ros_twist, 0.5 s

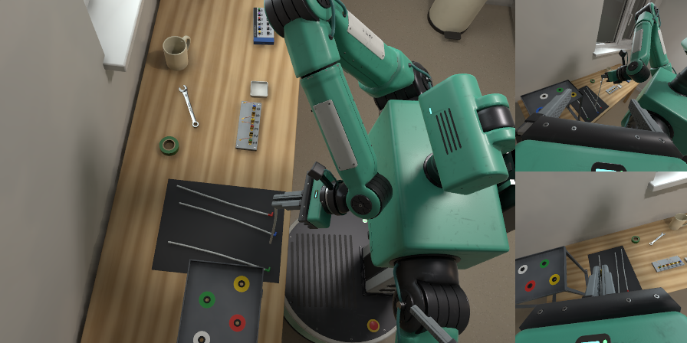R 364 36 432, 74 -14 -65, -19 -98 0, 5. L 204 317 596, 53 -77 -35, -81 -58 6, 110. Camera 462 369 1364, -5 -40 -92, -100 -2 6

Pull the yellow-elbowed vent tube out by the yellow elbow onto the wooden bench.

right_twist: {linear: {x: 0.014, y: -0.002, z: -0.182}, angular: {x: 0.05, y: 0.19, z: -0.11}}
right_gripper: {position: 0.000}
left_twist: {linear: {x: 0.000, y: 0.000, z: 0.000}, angular: {x: 0.00, y: 0.00, z: 0.00}}
left_gripper: {position: 0.110}
